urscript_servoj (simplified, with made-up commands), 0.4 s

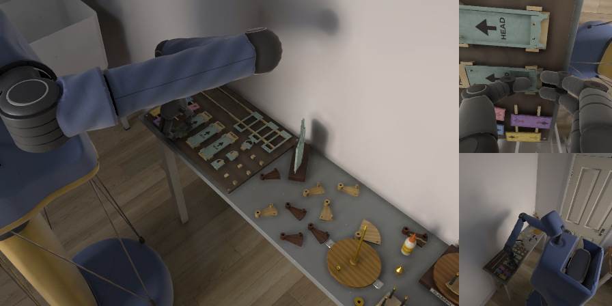R joints 88 11 -117 116 -67 -15 7, 517 61 819, 1 -1 -100, -99 -11 -1, 15, tips 0 -20 159, 15 17 160, -15 18 160. Torso joints 790. Base. Camera 58 -1063 2033, 34 56 -75, 82 -57 -5
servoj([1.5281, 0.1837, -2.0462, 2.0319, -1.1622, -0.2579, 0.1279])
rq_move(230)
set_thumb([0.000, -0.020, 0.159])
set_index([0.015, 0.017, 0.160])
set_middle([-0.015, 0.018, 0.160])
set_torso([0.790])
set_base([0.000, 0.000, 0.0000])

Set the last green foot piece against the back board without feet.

servoj([1.5275, 0.1838, -2.0467, 2.0319, -1.1618, -0.2589, 0.1278])
rq_move(219)
set_thumb([0.000, -0.024, 0.159])
set_index([0.015, 0.021, 0.160])
set_middle([-0.015, 0.022, 0.160])
set_base([0.000, 0.000, -0.0004])
